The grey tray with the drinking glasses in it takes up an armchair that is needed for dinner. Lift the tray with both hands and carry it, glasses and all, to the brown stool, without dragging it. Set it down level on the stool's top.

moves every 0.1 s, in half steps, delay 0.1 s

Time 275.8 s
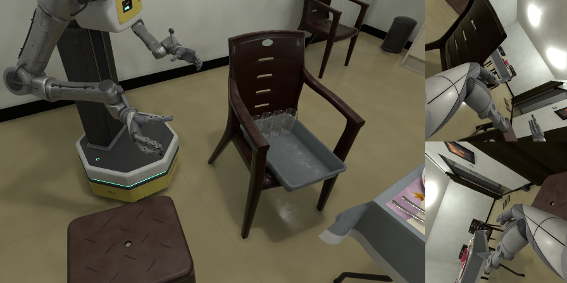C542 R470643412597487481484524404104t509490633i525612635m507613635r489613631e342636465 L477650549494493400401489506104t509510633i525388635m507387635r489387631e389632652

hold
R504500499496500499500t501503501i500497501m500496500r500496500 L506496494508502496500t501496501i500504501m500504500r500504500
R513500498489498494500t501507501i500493501m500493500r500493500 L514492484522504493500t501493501i500507501m500507500r500507500
R528502499482494491500t502510500i500490500m500490500r500490500 L528486469538506484500t501491500i500509500m500510500r500510500
R540506501475490491500t502510500i500490499m500490500r500490500e544532530 L538476458552508474500t502490500i500510500m500510500r500510500
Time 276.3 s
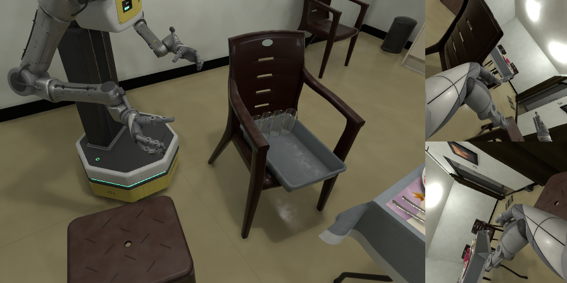C542 R472643411597483483486519403095t510496634i525606636m507607635r489607631e343638467 L479649546492504400401492507094t510504634i525394636m506393635r489392631e393632654

R549506500473486493500t501509500i500491499m500489500r500490500e550532515 L544472452558510467500t502490500i500510500m500511500r500510500
R554504498473482493500t501509500i500491500m500489500r500490500e551528494 L546470453558512463500t502490500i500510500m500511500r500510500
R555502494474480495500t502510500i500491500m500489500r500489500 L544472458556516460500t502490500i500510500m500511500r500511500
R556500492474478495500t502510500i500490500m500490500r500489500 L543474462556520460500t502490500i500510500m500510500r500511500
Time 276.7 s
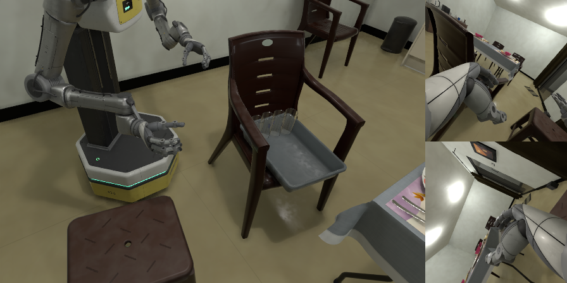C542 R483644412597476499499500400069t512508634i525593635m506593635r489594631e354644469 L488646536491545411402512516068t512491634i525407636m506407635r489406631e425631663

R552498491474478495500t502510500i500490500m500490500r500489500 L542476464553526464500t502490500i500510500m500510500r500511500
R550498490475478493500t502510500i500495500m500495500r500495500 L542474464551532465500t502490500i500510500m500511500r500511500
R545500492475478493500t500503500i500495500m500495500r500495500 L542472466550538467500t501492500i500506500m500505500r500505500
R538500494475478493500t500502500i500496500m500497500 L537470466551542469500t500498500i500505500m500504500r500504500
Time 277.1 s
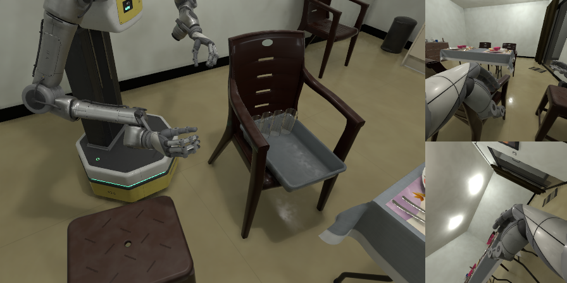C542 R494644411594474520515480403047t514520634i525583635m506583635r489583631e362643450 L498642529493577437414527542042t514479634i525420636m506421635r489420631e468618661

R533498497476478496500t500503500i500497500m500498500 L532468469548546472500t500498500m500502500
R529496495476478496500t501517497i499491499m500495499 L527466471545548474500t500497499i500505499e637354436
R527496497476476496500t500501500i500499500m500499500 L521466471544550477500t501487498i499508498m500505499e618350425
R525496496474476495500 L516466472543550479500t500501500i500500499m500501500e597352416
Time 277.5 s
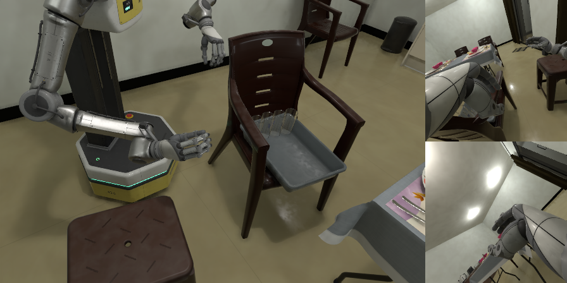C542 R501644411589476540529462412031t515529633i524576635m506578635r489580631e371637430 L504637524496595469440522576034t514475634i525426635m506423635r489423631e501592649

R527496497473476497500 L514466473541552479500t499503501i500496501m500499500e579350413
R529496497475476500500 L512466477540554478500t499505501
R530494500475476500500 L510466478539556480500
R532494500474476501500 L507466479536558481500
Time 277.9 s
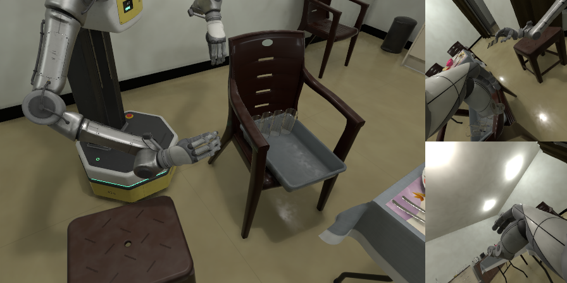C542 R507644411579484559543447427041t514522634i525579635m506579635r489580631e382629416 L508632520506600499476502597035t514475634i525423636m506423635r489423631e518561631

R535494502474478501500 L509466482532558482500
R537494502473478503500 L507466481528560480500
R539492505473478505500 L506468483526560480500e484372401
R540492506473478505500 L505468485524562479500
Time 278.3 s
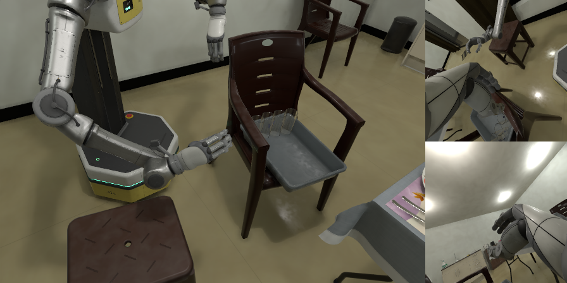C542 R515644411568498573554435447041t514522634i525579635m506579635r489580631e394623408 L511625516525596515519480596035t514475634i525423636m506423635r489423631e521532611

R544492509473480505500 L505470487520562479500
R547490510470482506500 L501476490516564478500
R549490513470482508500 L502480494514564479500
R550490513470482508500 L503484499514564479500
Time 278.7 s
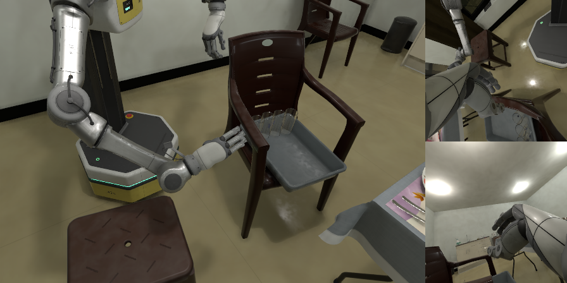C542 R524644413556516581564429470041t514522634i525579635m506579635r489580631e407616403 L513619513547588511555461574035t514475634i525423636m506423635r489423631e514510594

R552488514471484509500 L503486499512566479500e462446444
R552488516469486510500 L504490499511566481500e465452449
R553488519469488510500 L512492502511566481500e469462455
R554490521469488510500 L518494504512566479500e473470461
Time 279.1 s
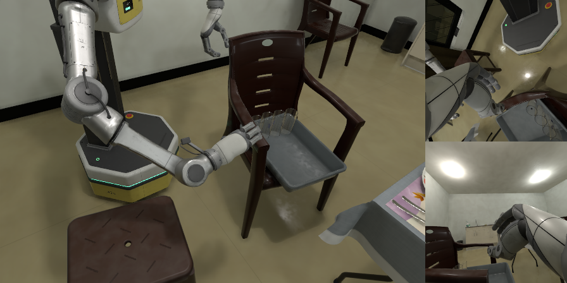C542 R535643416545537581571430494041t514522634i525579635m506579635r489580631e421609400 L515617512560580492576447538035t514475634i525423636m506423635r489423631e507499583

R557490524467490510500 L527498507514566477500e477478464
R558490527467492510500 L539500509514564477500e482486468
R560492529467496510500 L562504516518562479500e493498476
R561492532465498509500 L586508526526560480500e513518492
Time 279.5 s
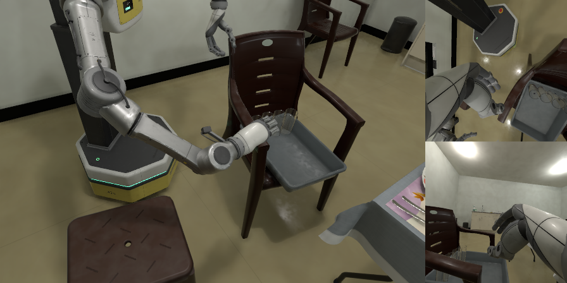C542 R548643421536558573575436514041t514522634i525579635m506579635r489580631e433601399 L523616512563571469574433494035t514475634i525423636m506423635r489423631e502493577

R562494535465500509500 L606520543530546492500e540550520
R563494537466502507500 L616534562530526506500e560580540
R564496541465504505500 L617548571524498521500e567602545
R563496543465506503500 L610558573515470531500e566618540
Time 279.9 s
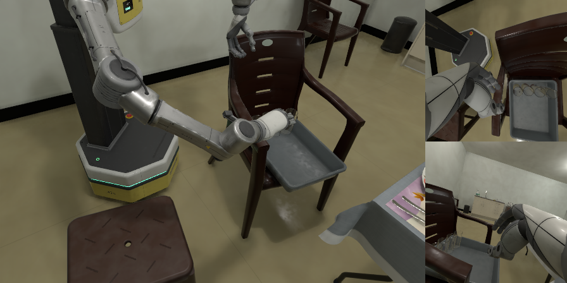C542 R561643427531577556579446529041t514522634i525579635m506579635r489580631e444594401 L546622522554577467566436461035t514475634i525423636m506423635r489423631e509502581

R561498543466508499500 L595564563506450532500e554618527
R559498544467510497500 L581560547499438527500e540608512
R552498544470512494500 L565550531496438518500e529592502
R544498537475512493500 L552538522496446511500e518572496
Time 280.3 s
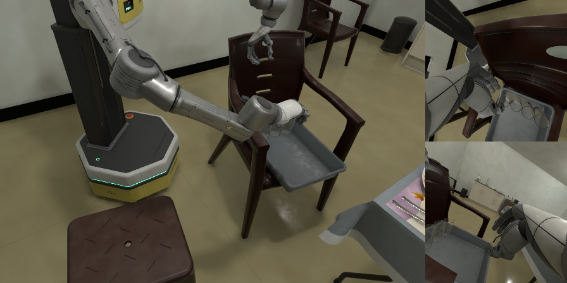C542 R575644435534588534581454536041t514522634i525579635m506579635r489580631e454589404 L565635534543589487589455489035t514475634i525423636m506423635r489423631e520525588

R532500530481508493500 L537528515496458505500e512554496
R522498521487506493500 L526518509497470503500e506538494
R512500515491504495500 L515510505497482501500
R504498508
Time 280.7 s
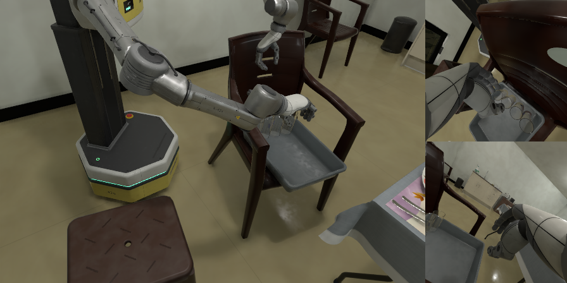C542 R582645440540589521581455537041t514522634i525579635m506579635r489580631e460588408 L573641537541591497590460515035t514475634i525423636m506423635r489423631e523536588

hold
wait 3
L499498504
R497496503
L497496503
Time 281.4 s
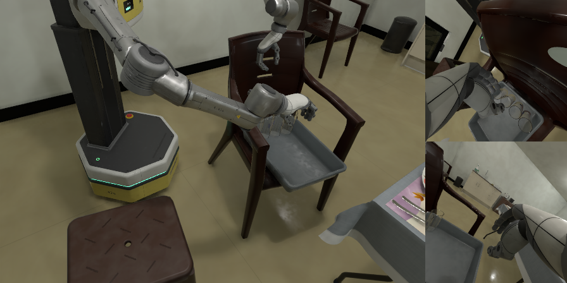C542 R583645440540589520581455537041t514522634i525579635m506579635r489580631e460588408 L573642537541591497590460516035t514475634i525423636m506423635r489423631e523537588

hold
L497498503
hold
hold
Le496494475
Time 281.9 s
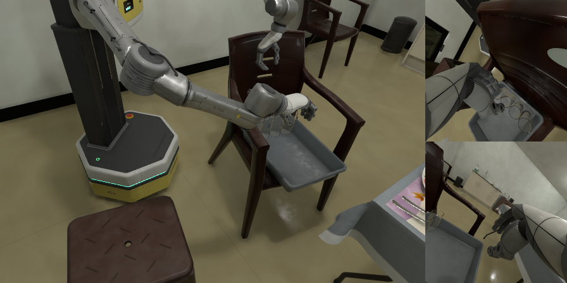C542 R583645440540589520581455537041t514522634i525579635m506579635r489580631e460588408 L573641537541591497590460516035t514475634i525423636m506423635r489423631e523536588

Le492484455
Le491484448
Le489488452
hold
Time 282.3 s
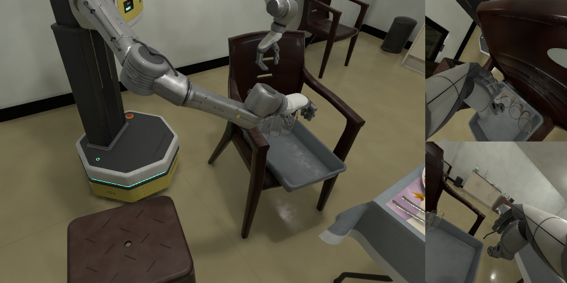C542 R583645441540589520581455537041t514522634i525579635m506579635r489580631e460588408 L573642537541591497590460516035t514475634i525423636m506423635r489423631e521532581

Le498506480
hold
hold
hold
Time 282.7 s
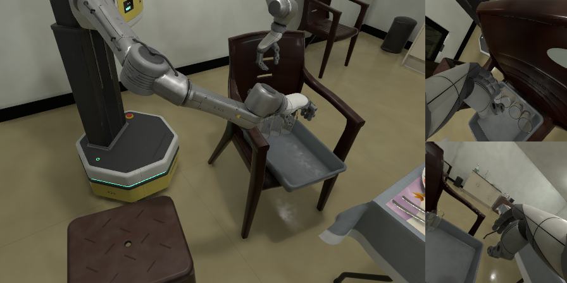C542 R583645441540589520581455537041t514522634i525579635m506579635r489580631e460588408 L573641537541591497590460516035t514475634i525423636m506423635r489423631e520530577

R497500501 L497500501
R497506501e506508506 L497506501e503520497
R497516503e507518505 L497518501e503530497
R499526504e507532505 L497528501e501542498
R499538502e506544506 L499538504e501550498
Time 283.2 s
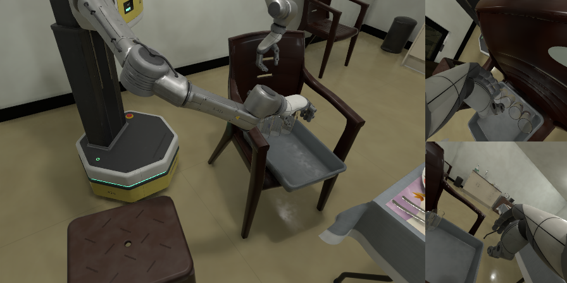C542 R582647441540589520581455537041t514522634i525579635m506579635r489580631e460590408 L573643537541591497590460516035t514475634i525423636m506423635r489423631e520532577

R499546502e507550509 L499546504e503556497
R497548501e507552511 L499548502e503558497
R497542501e506548508 L497544501e503556497
R497538501e506544506 L497538501e503552499
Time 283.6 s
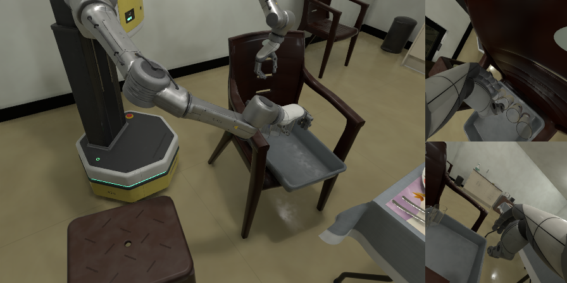C542 R583657441540589520581455537041t514522634i525579635m506579635r489580631e460599409 L573653537541591497590460516035t514475634i525423636m506423635r489423631e520542577

R497538503e506544506 L497538501e503550499
R497536503e506544506 L499538504e501550496
R499534502e506542506 L499536504e501548496
R499536502e506544506 L497538501e501550498
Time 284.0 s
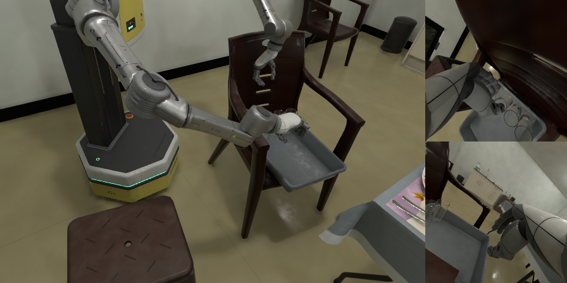C542 R582665441540589520581455537041t514522634i525579635m506579635r489580631e460608409 L573662537541591497590460516035t514475634i525423636m506423635r489423631e520551577

R497540501e506546506 L497540501e503552499
R497540501e506544506 L497540501e503552499
R499534502e506540506 L499534502e501548498
R499534502e506542506 L499536502e501548496
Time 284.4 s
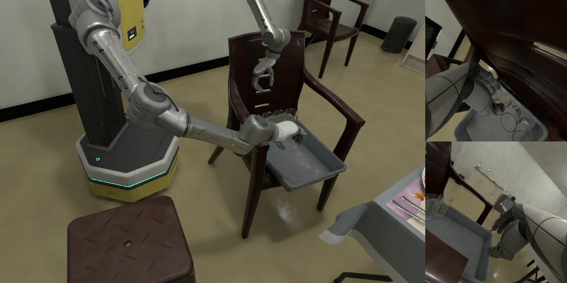C542 R582674441540589520581455537041t514522634i525579635m506579635r489580631e460617409 L573671537541591497590460516035t514475634i525423636m506423635r489423631e520559577

R497534501e507540505 L499534502e501548496
R497538501e506542506 L497538501e501550498
R499536502e506542506 L497538501e503548499
R499532502e506540506 L497534503e501546498
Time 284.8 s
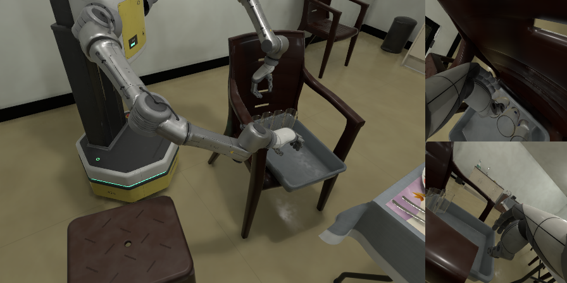C542 R583682441540589520581455537041t514522634i525579635m506579635r489580631e460625409 L573679537541591497590460516035t514475634i525423636m506423635r489423631e520568577

R497534501e505542504 L499536504e501548498
R497538501e505544504 L499538502e501552498
R499534502e505542504 L497534501e501548498
R499522502e506532502 L497524501e499538497
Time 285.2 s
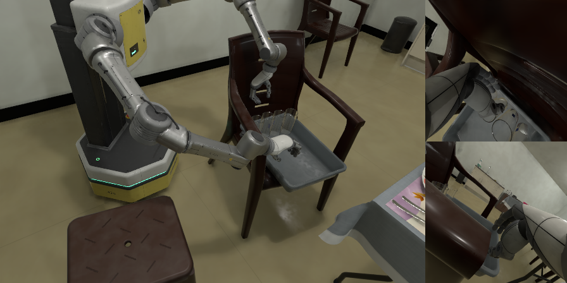C542 R582691441540589520581455537041t514522634i525579635m506579635r489580631e460633409 L573688537541591497590460516035t514475634i525423636m506423635r489423631e520576577

R497510501e506518502 L497512501e501526498
Re505508504
hold
hold
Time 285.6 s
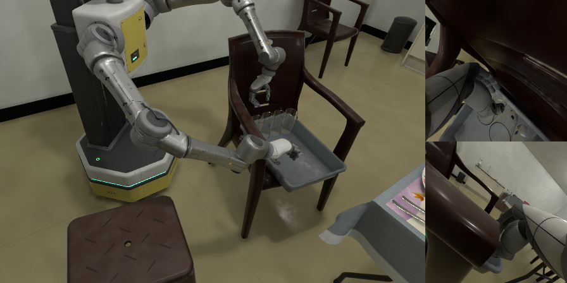C542 R583694440540589520581455537041t514522634i525579635m506579635r489580631e460637408 L573691537541591497590460516035t514475634i525423636m506423635r489423631e520580577

hold
L499500502
R499506502 L493506495500498500500
R499522502 L480516485500496500500e506520496
R501538503 L468528472501494503500e506528496
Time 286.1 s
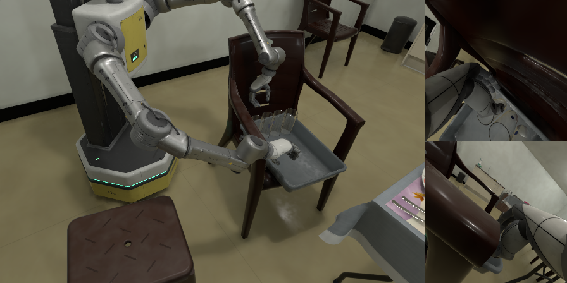C542 R583695441540589520581455537041t514522634i525579635m506579635r489580631e460638408 L573692537541591498590460517035t514475634i525423636m506423635r489423631e520580577

R502548501 L457536459502488505500e506538494
R502554501 L450540450504482508500e508550488
R499554502 L447540445504478512500e508562488
R499548502 L447538445505476515500e507570492
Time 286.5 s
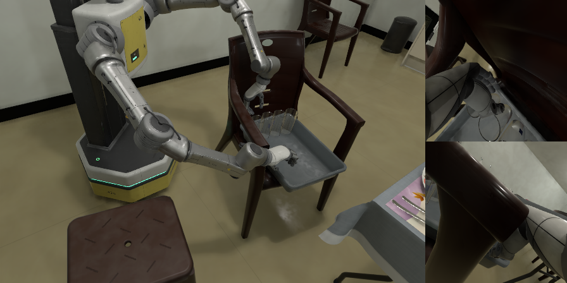C542 R583705440540589520581455538041t514522634i525579635m506579635r489580631e461646413 L564699528538593503590463524035t514475634i525423636m506423635r489423631e521587575

R497540501 L449534446504474514500e505566487
R497532501 L455532452502476511500e500556481
R499524502 L461532459502482507500e499548474
R497516501 L474526472503488503500
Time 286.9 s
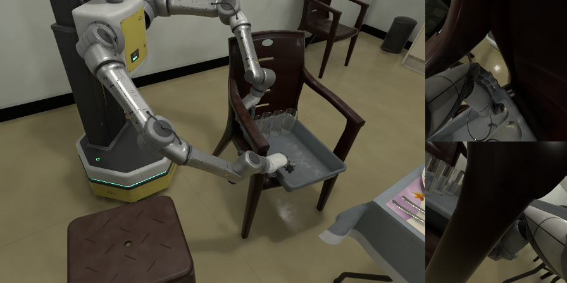C542 R583714440540589520581455538041t514522634i525579635m506579635r489580631e462653418 L553707517527596513587470539035t514475634i525423636m506423635r489423631e522598572

L486514486
R499500502
hold
hold
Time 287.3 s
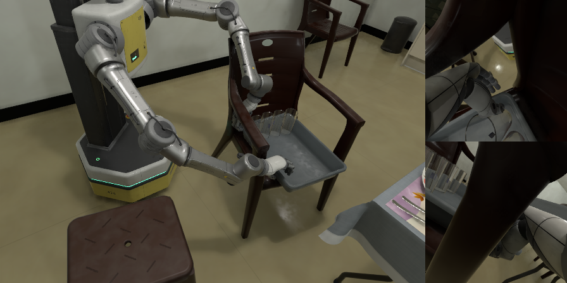C542 R583717440540589520581455537041t514522634i525579635m506579635r489580631e462655420 L550710513525596516586471543035t514475634i525423636m506423635r489423631e521602569

hold
hold
R499494502
hold
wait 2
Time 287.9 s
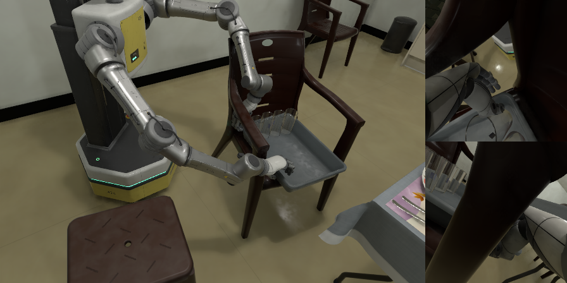C542 R583717440540589520581455537041t514522634i525579635m506579635r489580631e462654420 L550710513525596516586471543035t514475634i525423636m506423635r489423631e521602569

Le498504489
Le489488471
Le483478452
Le481482445
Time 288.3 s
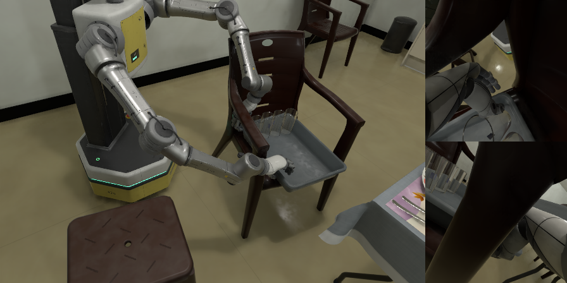C542 R583717441540589520581455538041t514522634i525579635m506579635r489580631e462654420 L550711514524596516586471543035t514475634i525423636m506423635r489423631e520600567

R497498501 L498498499e479488446
Le479492452
Le486500468
L499496502
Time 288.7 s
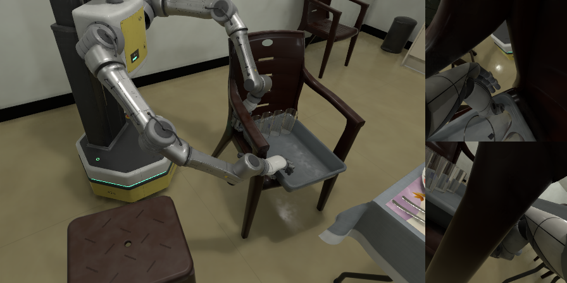C542 R583717441540589520581455537041t514522634i525579635m506579635r489580631e462655420 L550711514525596516586471543035t514475634i525423636m506423635r489423631e516595556

hold
hold
hold
R498500499 L499502502
R498510499e506516508 L499512502e499522497
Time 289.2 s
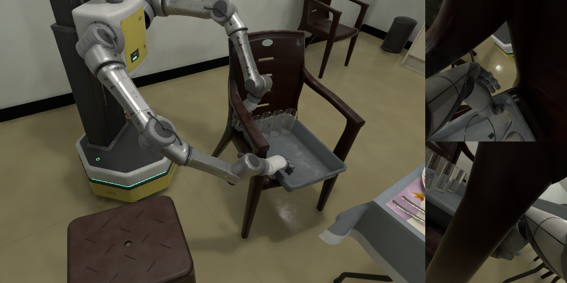C542 R583717441540589520581455537041t514522634i525579635m506579635r489580631e462654420 L550711513524596516586471543035t514475634i525423636m506423635r489423631e515595555

R499522502e504528506 L497522501e499532497
R499526502e505532504 L497526501e501534498
R499512502e504520506 L499514502
R497500501e504508506 L499502502
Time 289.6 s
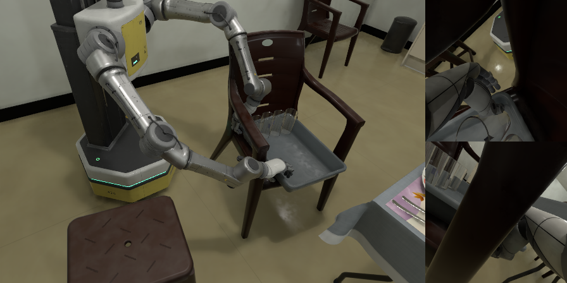C542 R584722441540589520581455537041t514522634i525579635m506579635r489580631e462659420 L550716514524596516586471543035t514475634i525423636m506423635r489423631e515599554

Re504502508 L497498501
hold
hold
hold
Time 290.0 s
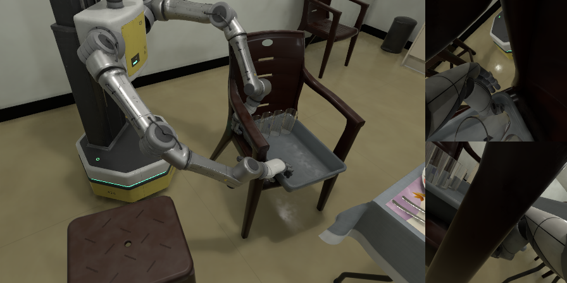C542 R583721441540589520581455537041t514522634i525579635m506579635r489580631e462659420 L550716514524596516586471543035t514475634i525423636m506423635r489423631e515599554

R501504503503500492500t501503500i500497500m500496500r500496500
R505510504508500484500t500505500i500498500m500499500r500494500
R507516505509500480500t501517496i499491498m500495498r500494500
R507516505507500479500t500501500i500498500m500498500r500499500 L499500504499500497500t500498500i500503500m500501500r500502500
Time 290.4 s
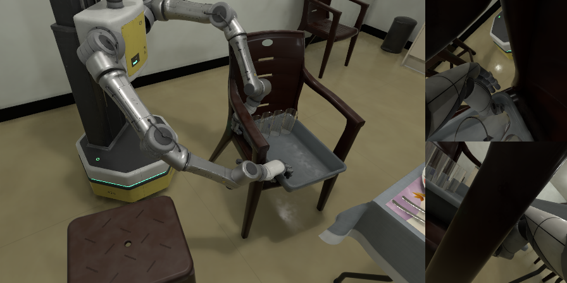C542 R585723441547585523577448536035t515526634i525576635m506577635r489575631e461664423 L550716514524596516586471543035t514475634i525423636m506423635r489423631e515600554

R504516506509502480500t500500501i500497501m500496501r500497500 L495508509501508490500t501495500i500506499m500505500r500505500
R504516506509502482500t499498502i501499501m500497501r500495500 L491516514504516482500i500506499r500505500e496492492
R501510504504500489500t500503500i500496500m500495500 L490512511503512486500t501496500i500506500m500505500r500505500e500496500
R501500504502500494500t501505500i500494500m500495500r500495500 Lt501496500m500505500r500505500
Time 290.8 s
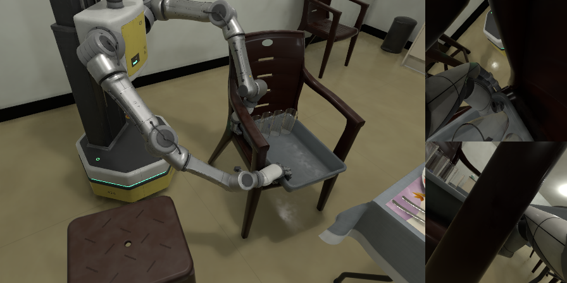C542 R586726442558577528570436532026t515530634i525572635m506572635r489570631e462673433 L549718515533593515586464536026t515471634i525429635m506428635r489428631e515598553

R499496502t501504500m500495500r500495500 L499498502i500504500m500505500r500505500
Rt501503500i500495500m500495500r500495500 Lt501496500i500505500m500505500r500505500
Rt501504500i500494500m500495500r500495500 Lt501495500i500505500m500505500r500505500
Rt500499500i500494500m500495500r500495500 Lt501495500i500505500m500505500r500505500
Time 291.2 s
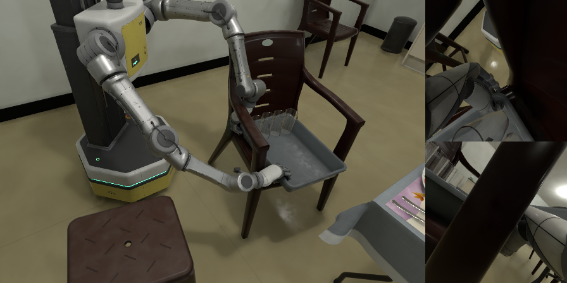C542 R587727442559576528569435532016t516534634i525565636m506565635r489564631e463674434 L549718515534593515586463536017t515468634i525435636m506434635r489434631e515597554

Ri500494500m500495500r500495500 Lt501494500i500505500m500505500r500505500
Ri500499500m500495500r500494500 Lt501494500i500505500m500505500r500505500
Rm500495500r500495500 Lt501493500i500506500m500505500r500505500
Rt500504499i500496499m500499499r500496500 Lt501492499i500501499m500505500r500505500
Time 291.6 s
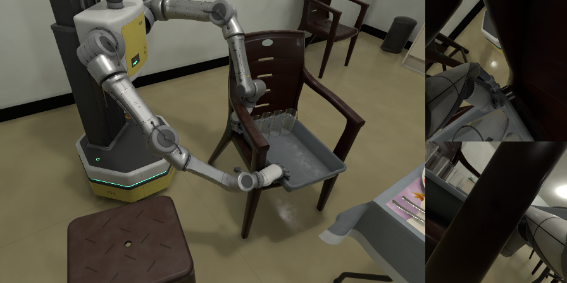C542 R587726442559576528569435532012t515532634i525561636m506559636r489557632e463674434 L549718515534593515586463536009t516465635i525440636m506440635r489440632e515597554

Rt502519494i498487495m500496497r500497500 Lt502491499m500504500r500501500
Rt504533487i496480492m500493496 Li500502499m500501500r500501499
Rt505539481i496479490m499491495 L497498503500500500500t502481494i498511497m500503498r500504498
Rt505539481i498484492 Lt504468485i496519493m499508495r500505498
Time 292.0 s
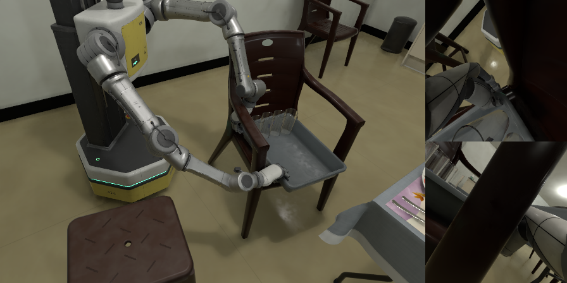C542 R587727442558577528570436532002t516535634i522553633m506553632r489554632e463673434 L549718515534593515586463536003t516461636i525440636m506444636r489441632e515597554

R496494501501500496500t504539481i499486493 Lt506458477i495524488m499511493r500506497
R496490501507500487500t504538481i498487494r500499499 L497494503500500500500t505460478m499510494r500506497
R496484501510500476500t504538482i496488495r500493497 L497490503t505461479i497523489r500505498e505502510
R494478500511498470500t504538482i494489496m500495498 L499484504t505461479m500510495e507498517
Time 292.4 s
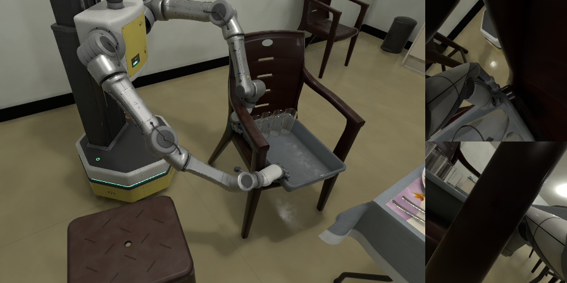C542 R587726442559575529569434530001t516535634i527553633m505552632r489554631e462674434 L549719515535593515586462535000t517458634i524443635m505445634r489444631e514597553

R493472502511498468500t504539481i495487494r500495498 L498478506500500500500t505461479e505494515
R494466500513502469500t504540481i497481492m500496498r500498499 L504470508t504461479e509494522
R497460501512504470500t504541481i496480491m500498498r500499499 L511466510500504500500t504461479e514498532
R502456501508506477500t504542481i496482492r500498499 L525460513500506500500t504461479e517504542
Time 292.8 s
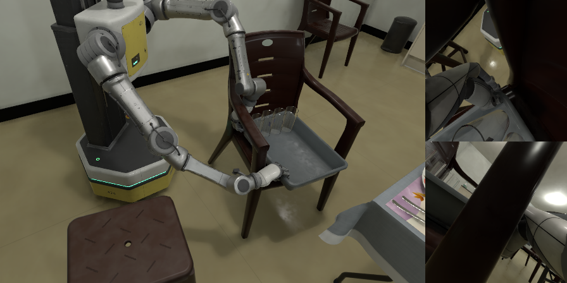C542 R587722442569565531560424525006t516532634i524557634m505552632r488553631e462676437 L550715516535592515586461534000t517458634i525443636m506445634r488443631e515595556

R506454502506508483500t504542481i497481492r500497498 L533458516499510502500t504461479e517510542
R505450498505508485500t504542481i496483493r500496498 L539452516497510501500t504461479i494524488r500506498e517510542
R505446498503506484500t504542481 L536450513499510502500t504461479e513512534
R502448494502506484500t504542480 L532448507499510502500t504461479e510512531
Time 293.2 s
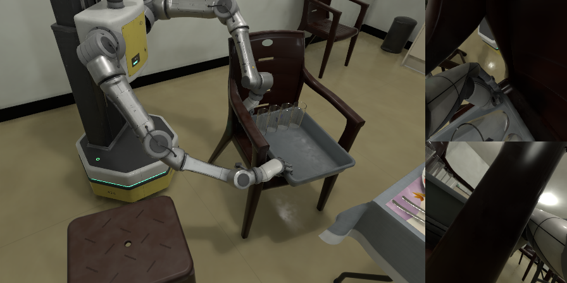C542 R589715442572564527561423520006t516532634i528556634m505552632r488552631e457678435 L557708518537592513588461528000t517458634i526442636m507445634r488443631e519595564

R499448491502506482500t504543481i493485494 L527448503500510500500t504461479e510512527
R496452492500506481500t505543481 L519444500500508500500t504461479r501507497e504500518
R496460492500504483500t505543480i492484493 L515450501497506501500t504461479e502496507
R496466494t505543480i492483493 L509462499497504501500t504461479i494524488
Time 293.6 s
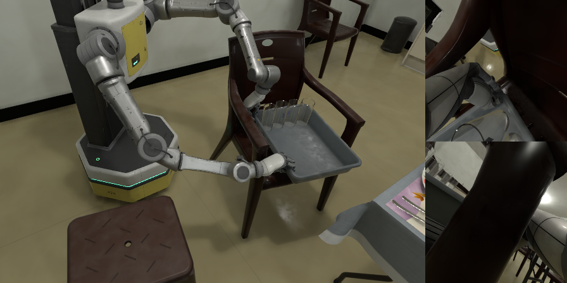C542 R590706440574564523562423515007t515531634i529556634m505552632r488552631e453679431 L563699518537592511589461522000t517458634i526443636m507445634r489444632e520595569

R495476496498500482500t505543480 L504474501499504502500t504461479
Rt505544480 Lt504462480
Rt505544480i491482492 Lt504462480i495525488
R497490501t505544480 Lt504462480
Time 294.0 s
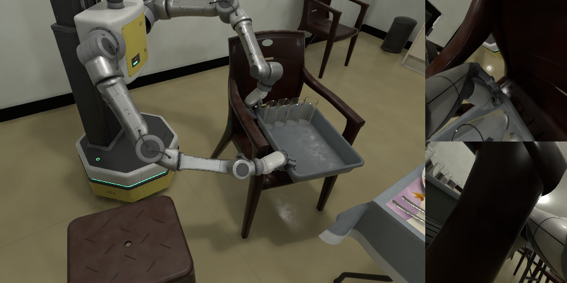C542 R590703439574564521562423514007t515531634i529556634m505551631r488552631e452679430 L564696517537592510590461520000t517458634i525442636m507445635r489444632e520594569

Rt505544480 Lt504462480
R498488499t506545480 L497488503t503462480
R497478497t505545480i497481492 L497478501t503461480m499509496
R494466492t505545480 L497468497t503462480
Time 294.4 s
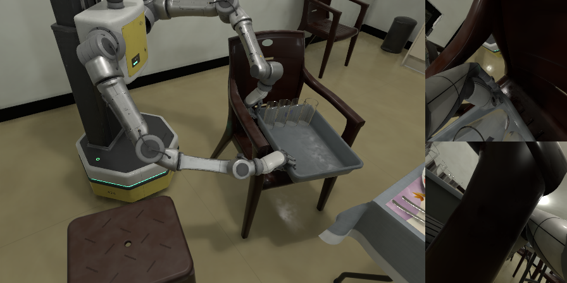C542 R589703439574564520562423516009t515530634i524558634m505551632r488553631e452679430 L564696517537592510590462520000t517458634i524443636m506445634r489444631e520594569

R489450488503500484500t505545480i495480492 L494452492t503462480
R486440485t505545480i492481492 L494438487497502501500t503462480m500509495
R484426480499500485500t506545480i492480491 L493424485497504501500t503462480e492468493
R481414474499500485500t506545480m501499500r501497499 L488416479499504502500t503462480e488464485
